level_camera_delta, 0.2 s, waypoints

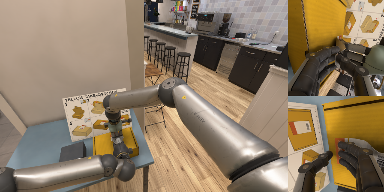R -176 628 528, -11 95 28, 32 30 -90, 11, tips 0 -16 145, 23 13 146, 0 13 146, -23 13 146. L -144 613 432, -31 46 83, -15 -89 44, 0, tips 0 8 145, 23 -1 145, 0 -8 147, -23 -2 145. Base. Camera 733, 0 56 83, 100 0 0

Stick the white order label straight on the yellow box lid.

R501506501500500500507t500500500i500506503m500508503r500506503 L501496500t500501500i500498500m500500500r500498500 B500500500
